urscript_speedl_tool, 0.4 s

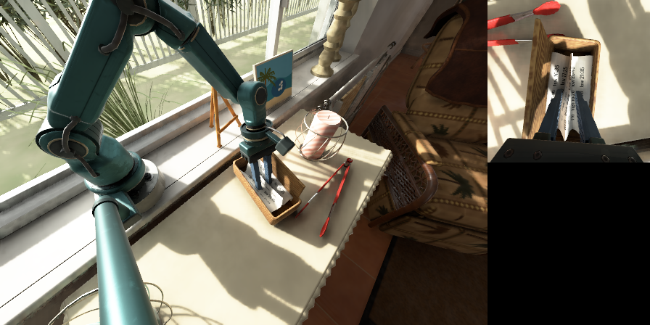R 55 390 224, 17 95 -26, -84 0 -54, 24. Camera 426, 0 80 60, 100 0 0

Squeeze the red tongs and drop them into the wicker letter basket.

speedl(in_tool([0.015, 0.002, -0.039, 0.00, 0.00, 0.00]), a=5)
rq_move(179)
